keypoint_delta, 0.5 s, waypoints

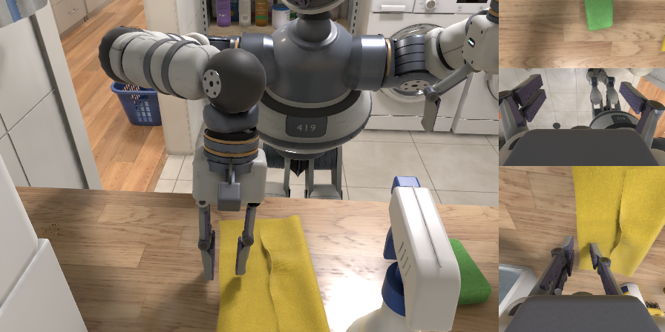R -36 411 360, -7 97 -24, 100 8 2, 28. L 307 294 483, 0 100 0, -100 0 8, 120. Camera 1354, -1 59 81, 100 1 0

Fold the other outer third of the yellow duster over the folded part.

R501514501508500498490499498 L500500500
